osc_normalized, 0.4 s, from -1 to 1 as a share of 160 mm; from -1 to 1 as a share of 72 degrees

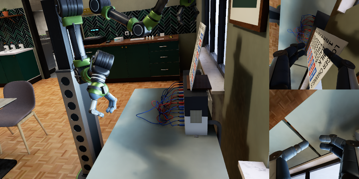R 319 -537 283, 15 -5 -99, 46 89 3, 25, tips 0 -22 129, 12 21 130, -12 21 130. L 685 38 593, 0 0 -100, 97 26 0, 50, tips 0 34 146, 12 -32 147, -12 -32 147. Base. Camera 642 -1238 679, -24 90 -36, 97 21 -11

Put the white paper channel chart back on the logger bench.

[-0.005, -0.003, 0.003, 0.002, -0.002, -0.003, 0.60, 0.000, 0.000, 0.000, 0.000, 0.000, 0.000, 0.000, 0.000, 0.000, 0.296, -0.431, 0.096, -0.006, 0.056, -0.136, 0.21, 0.000, 0.000, 0.000, 0.000, 0.000, 0.000, 0.000, 0.000, 0.000, 0.000, 0.000, 0.000]
